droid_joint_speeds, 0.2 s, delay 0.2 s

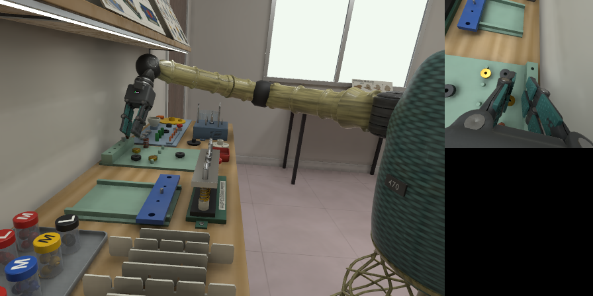R joints 87 59 102 85 -66 -78 -51, 840 -354 95, 14 54 -83, 97 -24 0, 23. Torso joints 446. Base. Camera 616 493 315, -8 -95 -30, -100 6 7

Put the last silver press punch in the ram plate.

[0.06, -0.10, -0.11, -0.20, -0.13, -0.10, -0.03, 0.80, 0.000, 0.000, 0.000, 0.00]
